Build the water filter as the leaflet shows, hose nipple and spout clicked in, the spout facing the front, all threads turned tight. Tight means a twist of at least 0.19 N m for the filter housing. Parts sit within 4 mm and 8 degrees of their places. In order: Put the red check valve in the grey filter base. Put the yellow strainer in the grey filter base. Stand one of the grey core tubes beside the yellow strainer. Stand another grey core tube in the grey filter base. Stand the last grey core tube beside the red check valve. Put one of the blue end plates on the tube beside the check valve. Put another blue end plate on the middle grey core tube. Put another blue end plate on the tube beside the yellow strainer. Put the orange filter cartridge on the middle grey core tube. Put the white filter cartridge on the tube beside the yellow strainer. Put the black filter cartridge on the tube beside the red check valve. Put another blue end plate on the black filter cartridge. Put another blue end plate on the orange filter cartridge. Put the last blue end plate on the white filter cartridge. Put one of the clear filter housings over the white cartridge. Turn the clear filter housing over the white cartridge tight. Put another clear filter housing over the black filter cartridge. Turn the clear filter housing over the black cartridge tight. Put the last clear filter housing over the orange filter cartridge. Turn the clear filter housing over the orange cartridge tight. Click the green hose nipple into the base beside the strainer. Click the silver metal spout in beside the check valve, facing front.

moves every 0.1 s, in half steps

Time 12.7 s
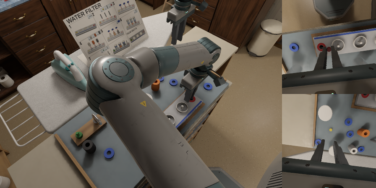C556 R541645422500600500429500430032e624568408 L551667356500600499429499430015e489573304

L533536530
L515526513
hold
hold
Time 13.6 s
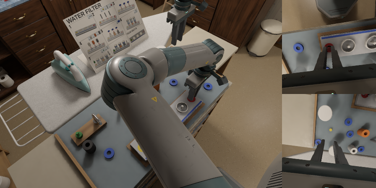C556 R540645422500600500429500430032e624568408 L555672360500600500429500430015e494577308

L499498496
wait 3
L499500496
hold
L501502496
L501500496
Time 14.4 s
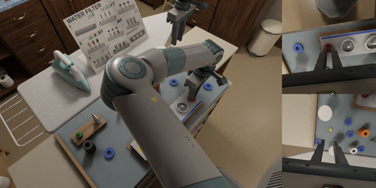C556 R540645422500600500429500430032e624568408 L555672360500600500429500430015e493577308

hold
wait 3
L501502496
L501506496
hold
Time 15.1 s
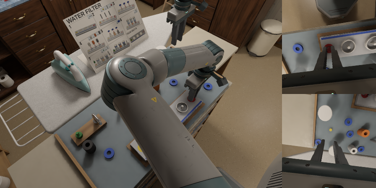C556 R540645422500600500429500430032e624568408 L555673359500600500429500430015e493577308

L501504498
hold
hold
hold
L499502498
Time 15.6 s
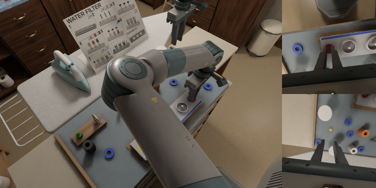C556 R540645422500600500429500430032e624568408 L555674360500600500429500430015e494578308

L499504498
hold
hold
hold
hold
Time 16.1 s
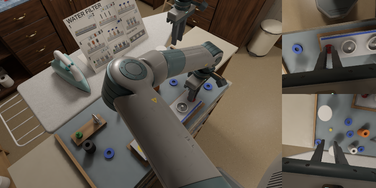C556 R540645422500600500429500430032e624568408 L555674360500600500429500430015e493578308

L499498498500498500510
hold
hold
hold
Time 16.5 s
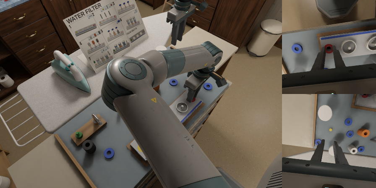C556 R540645422500600500429500430032e624568408 L555674360500600500429500429025e493578308

R502498492 L501488496
R508502488 L501466496
R514522481 L485446487
R517552476 L458432474
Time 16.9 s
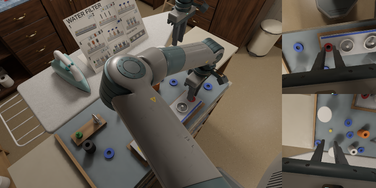C556 R542647421500600500429500430032e625568408 L554669359500600500429500429025e493576308

R518584472 L426432454500500500533
R516606473e506550510 L398436440e416454422
R515612477e502552509 L382446432e406458407
R512606480e498550508 L375452428e404464396
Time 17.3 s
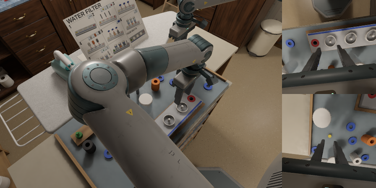C556 R544663417501600500429501430032e627574410 L539660350500600500429500429058e481568297

R510590486e496544505 L372458423e406474391
R507568490 L370460422e412480386
R504542495 L368464422e417484381
L368466422e422488376
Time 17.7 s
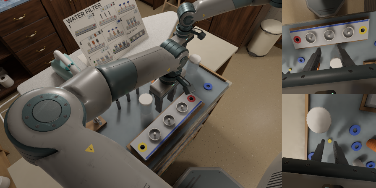C556 R545673416501600500429500430032e626580411 L521655340500600500429500429058e467564278

L368468422e429492374
L368470422e434500371
L368472422e443502372
L368474422e451502372
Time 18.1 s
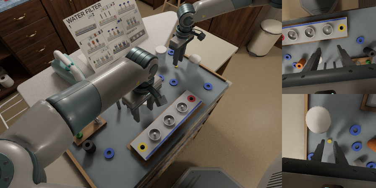C556 R545674416500600500429500430032e626581411 L498649326500600500429500429058e456563257

L366476421e458504374
L368478422e466508378
L366478421e471512380
L366478421e478514386
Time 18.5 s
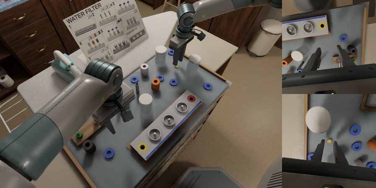C556 R545674416500600500429500430032e626581411 L477646314500600500429500429058e450564237

L366480421e483516389
L366482421e489516399
L368486422e493518407
L368488423e495520413
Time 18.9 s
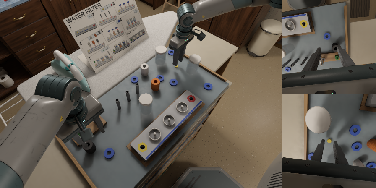C556 R545674416500600500429500430032e626581411 L456644302501600500429500429058e448566219

L375492428e498520427
L386498433e500518442
R502500499 L407506445
L433510458
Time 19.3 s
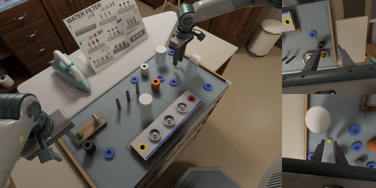C556 R545674416500600500429500430032e626581411 L439644292501600500429500429058e448569208

L459510474
L481508486
hold
hold
